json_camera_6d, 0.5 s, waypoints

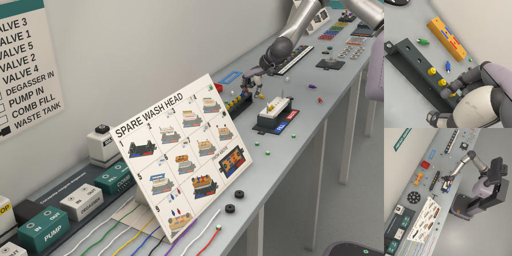R 207 -119 1541, 2 89 45, -85 -22 48, 13, tips 13 21 104, 13 57 105, 5 38 58, -9 34 54. Base. Camera 711, -5 -89 -45
{"arm": {"position": [0.207, -0.119, 1.541], "rotation": [-0.523, 0.395, -0.755, -0.852, -0.219, 0.476], "gripper": 0.013, "thumb": [0.013, 0.021, 0.104], "index": [0.013, 0.057, 0.105], "middle": [0.005, 0.038, 0.058], "ring": [-0.009, 0.034, 0.054]}, "base": [0.000, 0.000, 0.000]}

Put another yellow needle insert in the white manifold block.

{"arm": {"position": [0.129, -0.085, 1.585], "rotation": [-0.518, 0.414, -0.748, -0.854, -0.200, 0.481], "gripper": 0.013, "thumb": [0.013, 0.022, 0.104], "index": [0.013, 0.057, 0.105], "middle": [0.005, 0.036, 0.061], "ring": [-0.009, 0.034, 0.054]}, "base": [0.000, 0.000, 0.000]}
